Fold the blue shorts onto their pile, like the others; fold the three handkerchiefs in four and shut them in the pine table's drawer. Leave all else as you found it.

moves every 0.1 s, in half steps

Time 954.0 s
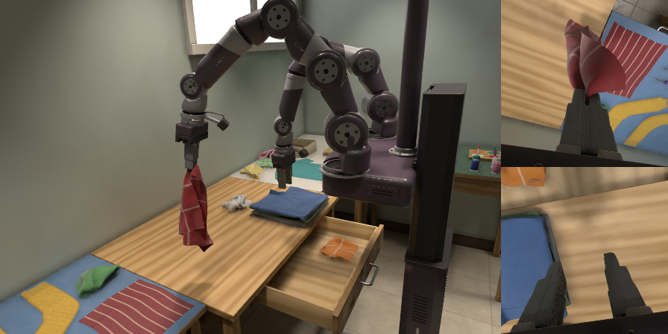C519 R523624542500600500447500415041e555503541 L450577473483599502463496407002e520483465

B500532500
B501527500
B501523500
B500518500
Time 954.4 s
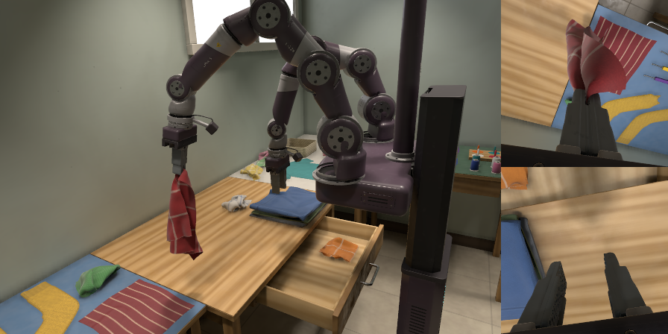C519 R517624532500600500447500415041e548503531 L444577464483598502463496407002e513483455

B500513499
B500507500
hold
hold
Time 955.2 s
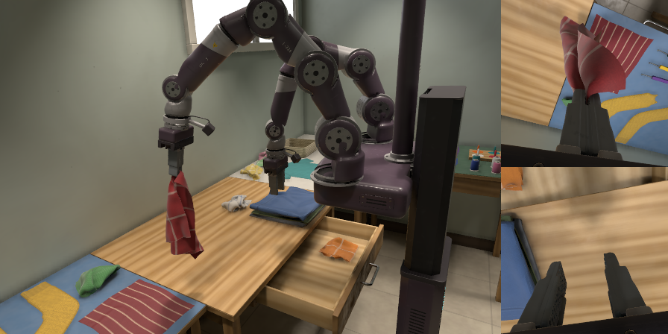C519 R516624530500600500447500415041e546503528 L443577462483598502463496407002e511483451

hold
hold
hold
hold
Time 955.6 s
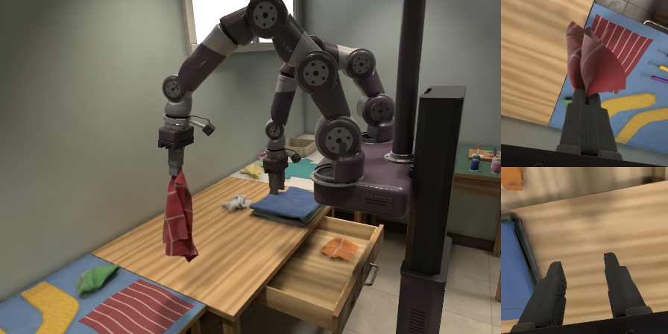C519 R516624530500600500447500415041e546503528 L443577462483598502463496407002e511483451

hold
hold
hold
hold
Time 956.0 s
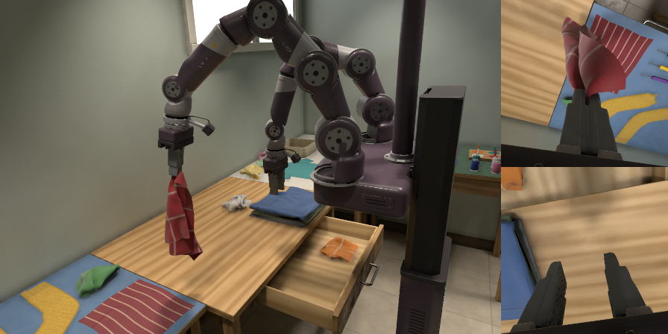C519 R516624530500600500447500415041e546503528 L443577462483598502463496407002e511483451

hold
hold
hold
hold
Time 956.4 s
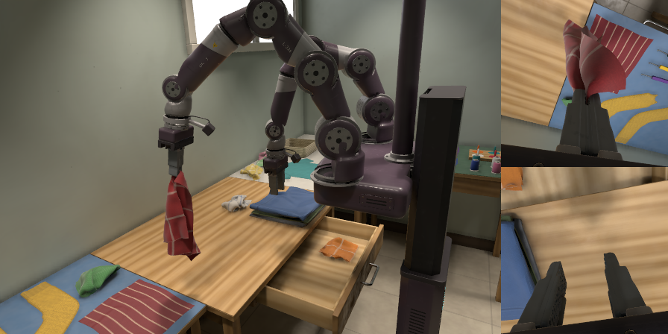C519 R516624530500600500447500415041e546503528 L443577462483598502463496407002e511483451

hold
hold
hold
hold
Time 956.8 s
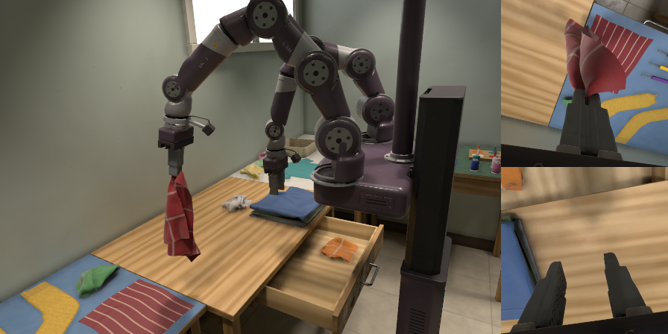C519 R516624530500600500447500415041e546503528 L443577462483598502463496407002e511483451

hold
hold
hold
hold
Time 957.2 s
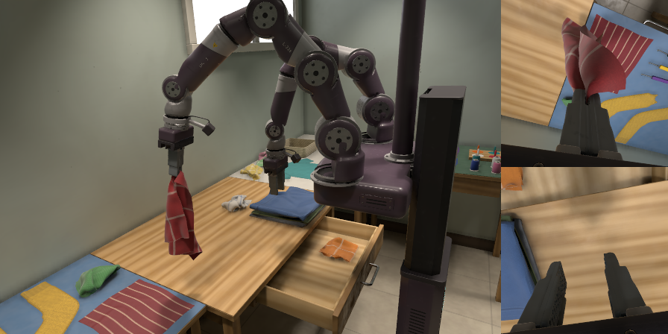C519 R516624530500600500447500415041e546503528 L443577462483598502463496407002e511483451

hold
hold
hold
hold
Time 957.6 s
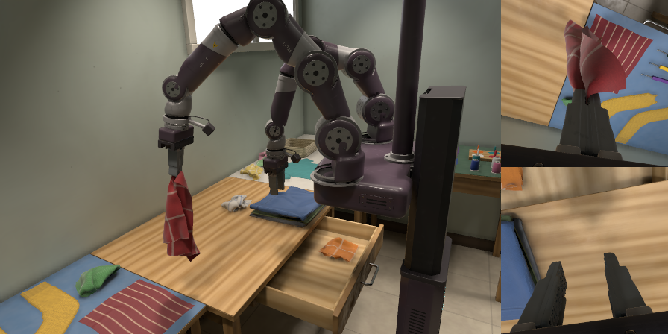C519 R516624530500600500447500415041e546503528 L443577462483598502463496407002e511483451

hold
hold
hold
hold
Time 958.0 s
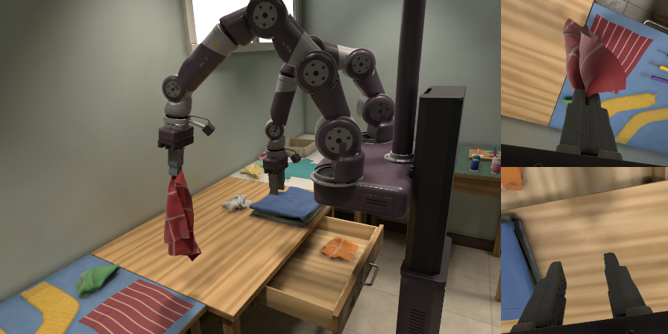C519 R516624530500600500447500415041e546503528 L443577462483598502463496407002e511483451

hold
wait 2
L504498503
R500498504499494503500 L505498506500506500500
R497500508497488504500 L508500512498514501500
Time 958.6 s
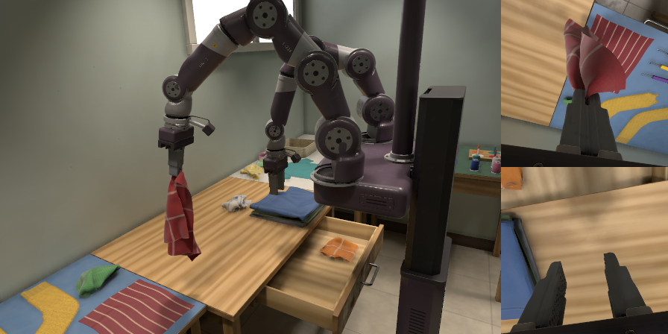C519 R515623531499600500448499414041e546503528 L443577462483599503461496408002e511483452

R495500512498482505500 L512502519497520499500
R494500514496476506500 L513502525497526499500
R492500515496474509500 L513502527497528499500
R491500513496474509500 L514502524497528499500
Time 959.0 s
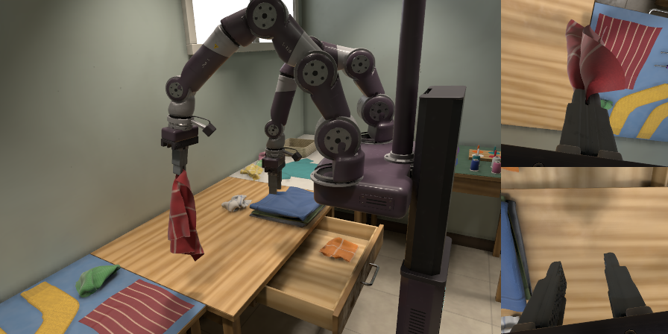C519 R513624533495600497463495407041e547503531 L445578467484599504445494417002e511483453

R491500513497474508500 L514502524497528499500
R491502513497472508500 L513504527497528499500
R491502513495474507500 L513504527496528497500
R491500513495474507500 L513504527496528497500
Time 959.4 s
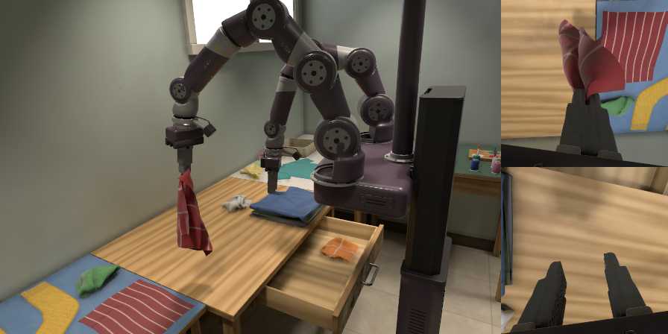C519 R511624536490599492483490402041e548505535 L447579472486599504428493430002e511484456

R491500513497474508500 L513504525497528499500
R490502512497474508500 L513504525497528499500
R492502511496474509500 L514504524497528499500
R492502511496472509500 L515504526497528499500
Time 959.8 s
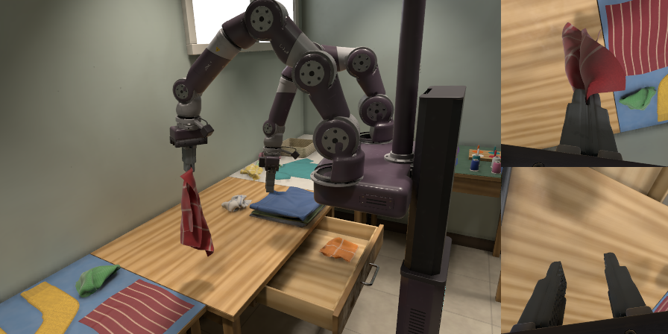C519 R508625539487598486504487401041e549508538 L450581478488599505415492448002e511484458

R490500512497472508500 L513504527497528499500
R490500512496474506500 L513504525497528499500
R489502510496476509500 L513504525497528499500
R489502510495476512500 L513504527497528499500
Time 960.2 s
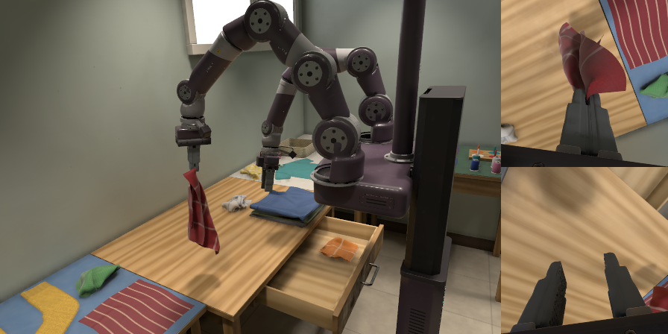C519 R506626541484597481525485404041e550511541 L452582484490599504406492467002e511485461

R489500510494476514500 L513504527497528499500
R488500508494476514500 L513504525497528499500
R488502508495478516500 L515506526499526498500
R488502508493478517500 L515506526498526496500
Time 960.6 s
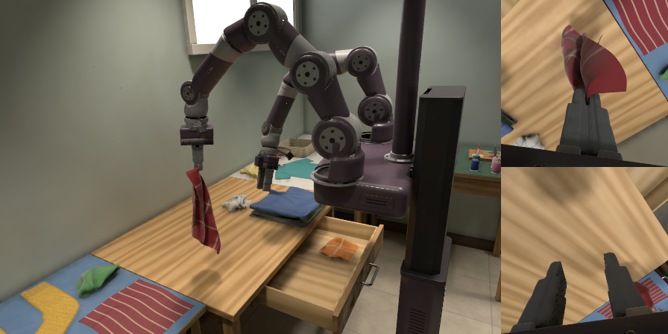C519 R503626543478594473543484411041e552515544 L454584490492600504401493488002e510486463

R488500508493478517500 L513506525498526496500
R488502508493478517500 L513506525497526499500
R488502508495478516500 L513506527497526499500
R490502507495478516500 L513506527499528498500
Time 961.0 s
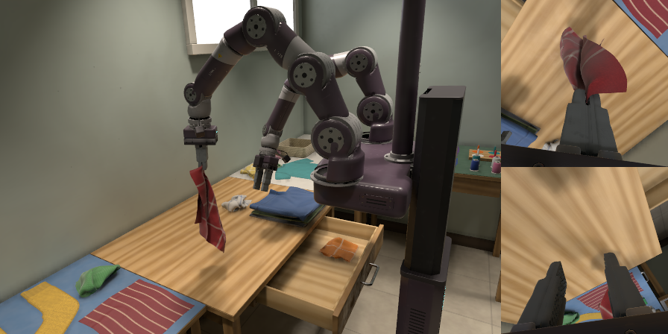C519 R500627545473589464560486421041e553520548 L457585495495600503400495508002e510488467

R490502507493476517500 L513506525499528498500
R488502508493478517500 L514506524499526498500
R488502508493478517500 L513506527499526498500
R489502505492478515500 L513506525496526497500
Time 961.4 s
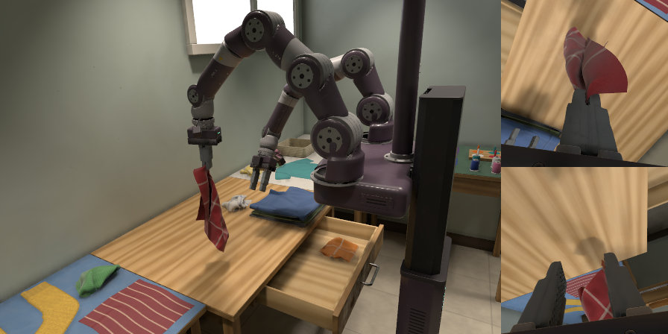C519 R497628547469583454574491434041e552525552 L459587501497600503404497528002e509489470

R489502505494478514500 L513506525496526497500
R489502505495478516500 L513506525499526498500
R489502505495480516500 L513506522499524498500
R491500504496484513500 L512504519499520498500
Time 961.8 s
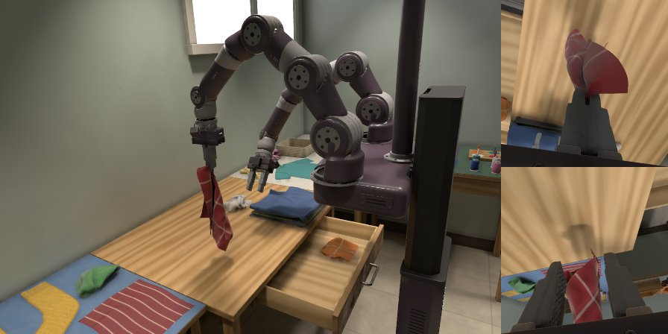C519 R495629548469578446584496446041e551531556 L461589506499600501411499545002e509491474

R495500503496488509500 L508502516500516500500
R498500501496492506500 L507502510500512500500
hold
R500498500501498502500
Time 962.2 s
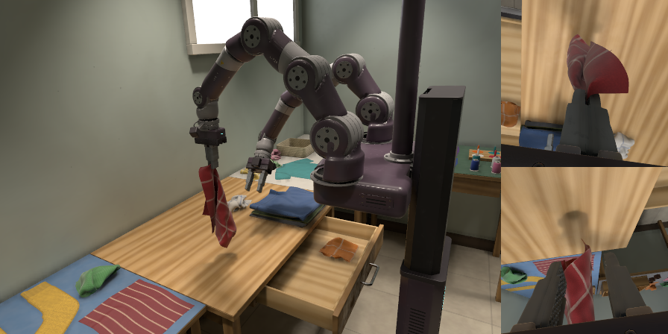C519 R493629549469574441588500453041e550534558 L463590509500600500416500554002e508492476

L502498499
R501498497500500500500
hold
hold
